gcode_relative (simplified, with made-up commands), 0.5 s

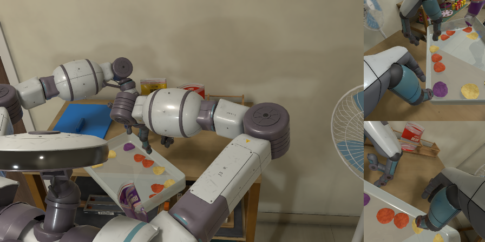R 677 29 95, -1 0 -100, 88 -47 -1, 48, tips 21 24 153, 30 92 154, 6 92 154. L 760 167 64, -25 11 -96, 16 98 7, 11, tips 26 -36 153, 23 -83 155, 9 -54 91. Camera -256 -485 947, 75 33 -58, 38 -93 -4

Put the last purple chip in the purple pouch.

T1 G91 G1 X0.3 Y0.3 Z-12.5 A0.0 B0.0 C0.0 S44.1
T1 M100 (thumb) -0.2 2.7 0.0
T1 M100 (index) 0.0 -2.2 -0.1
T1 M100 (middle) 0.0 -4.1 -0.1
T2 G91 G1 X0.0 Y-0.1 Z0.0 A0.0 B0.0 C0.0 S11.2
